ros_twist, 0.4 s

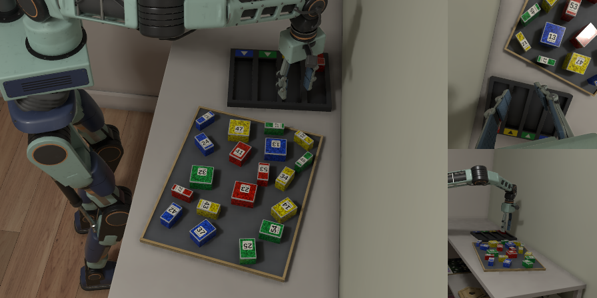R 599 -200 96, 1 0 -100, -98 -19 -1, 62. Base. Camera 113 -1249 1288, 17 59 -79, 97 -25 2

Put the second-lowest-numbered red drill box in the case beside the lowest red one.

twist: {linear: {x: -0.151, y: -0.182, z: 0.000}, angular: {x: -0.01, y: 0.00, z: 0.69}}
gripper: {position: 0.062}
cmd_vel: {linear: {x: 0.000, y: 0.000}, angular: {z: 0.000}}
